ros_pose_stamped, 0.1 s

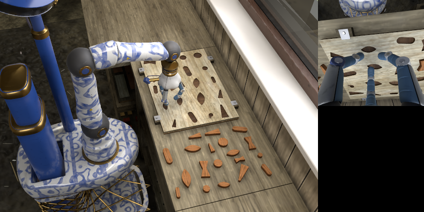R 375 45 859, 0 1 -100, 58 81 1, 39, tips 0 -27 146, 24 14 146, -24 14 146. Base. Camera 90 -921 1943, 16 64 -75, 97 -25 0
pose: {position: {x: 0.3753, y: 0.0447, z: 0.8592}, orientation: {x: -0.305, y: -0.952, z: -0.005, w: 0.002}}
gripper: {position: 0.0393}
thumb: {thumb_x: 0.0000, thumb_y: -0.0275, thumb_z: 0.1464}
index: {index_x: 0.0242, index_y: 0.0137, index_z: 0.1463}
middle: {middle_x: -0.0240, middle_y: 0.0137, middle_z: 0.1464}
base: {forward: 0.0000, left: 0.0000, turn_left: 0.000}

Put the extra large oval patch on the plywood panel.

pose: {position: {x: 0.3607, y: -0.0039, z: 0.8596}, orientation: {x: -0.334, y: -0.943, z: -0.001, w: 0.002}}
gripper: {position: 0.0391}
thumb: {thumb_x: 0.0000, thumb_y: -0.0276, thumb_z: 0.1464}
index: {index_x: 0.0243, index_y: 0.0137, index_z: 0.1463}
middle: {middle_x: -0.0235, middle_y: 0.0138, middle_z: 0.1466}
base: {forward: -0.0001, left: 0.0001, turn_left: 0.000}
